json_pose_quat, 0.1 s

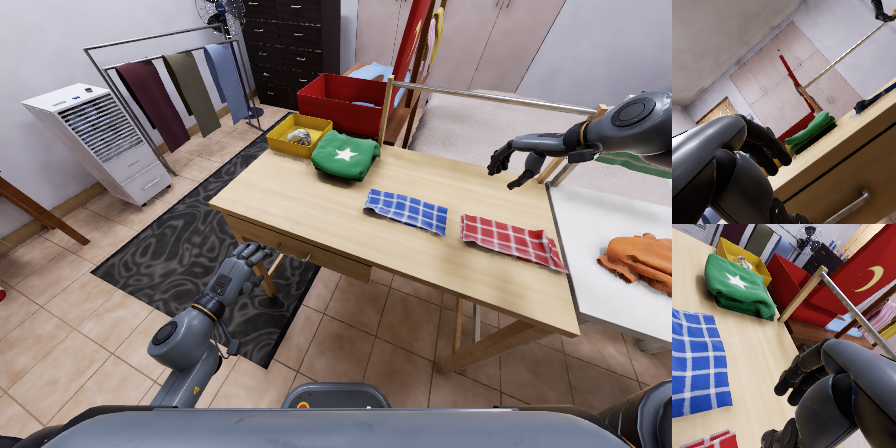R 574 -409 958, 8 3 -100, 92 39 9, 36, tips 17 20 124, 26 73 125, 6 73 125, -15 73 121. L 419 186 798, 67 -29 -68, -63 27 -73, 52, tips 17 -13 123, 27 -81 125, 6 -82 125, -16 -81 121. Base. Head 0 50. Camera 127 0 1311, 64 0 -77, 0 -100 0
{"right": {"position": [0.574, -0.409, 0.958], "rotation": [0.023, 0.553, 0.832, 0.036], "gripper": 0.036, "thumb": [0.017, 0.020, 0.124], "index": [0.026, 0.073, 0.125], "middle": [0.006, 0.073, 0.125], "ring": [-0.015, 0.073, 0.121]}, "left": {"position": [0.419, 0.186, 0.798], "rotation": [0.219, -0.506, 0.765, -0.332], "gripper": 0.052, "thumb": [0.017, -0.013, 0.123], "index": [0.027, -0.081, 0.125], "middle": [0.006, -0.082, 0.125], "ring": [-0.016, -0.081, 0.121]}, "base": [0.000, 0.000, 0.000], "head": [-0.001, 0.872]}

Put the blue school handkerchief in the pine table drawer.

{"right": {"ring": [-0.015, 0.074, 0.121]}, "left": {"position": [0.432, 0.178, 0.781], "rotation": [0.226, -0.499, 0.761, -0.348], "gripper": 0.040, "thumb": [0.017, -0.017, 0.123], "index": [0.027, -0.077, 0.125], "middle": [0.006, -0.077, 0.125], "ring": [-0.016, -0.077, 0.121]}}
